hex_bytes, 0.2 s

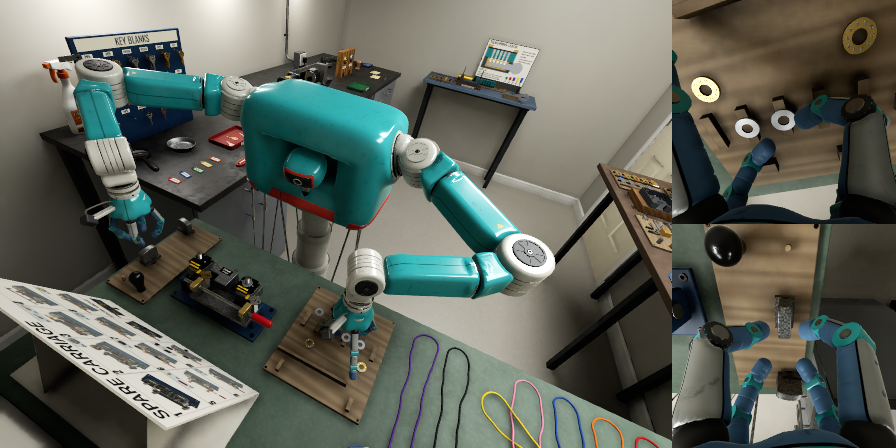R -401 556 548, 1 100 0, -35 0 94, 38, tips 0 -25 123, 26 0 123, 0 26 123, -25 0 123. L 112 630 368, 0 100 0, -100 0 -8, 27, tips 0 20 111, 96 0 109, 0 -20 111, -94 0 110. Base. Camera 661, 9 64 76, 99 -14 0

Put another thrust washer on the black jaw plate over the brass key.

800800800800800800B298008008008008008008008008008008008007FE802894800800800C98800800800800800800800800800800800800800800800
